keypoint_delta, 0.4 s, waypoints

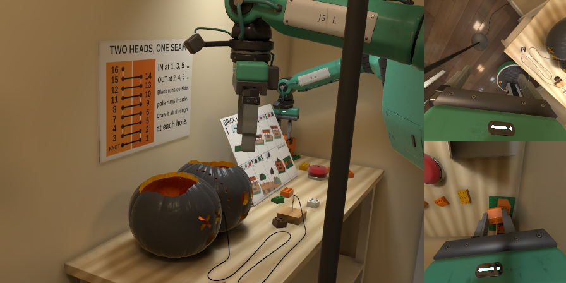R 322 462 2069, 2 100 2, -93 1 36, 30. L 63 181 803, 0 100 0, -1 0 100, 110. Base. Camera 1345, 1 24 97, 100 -5 0

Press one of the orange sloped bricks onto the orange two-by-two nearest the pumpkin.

R483507517489500495516500505 L500500500500500500500500500 B500500500
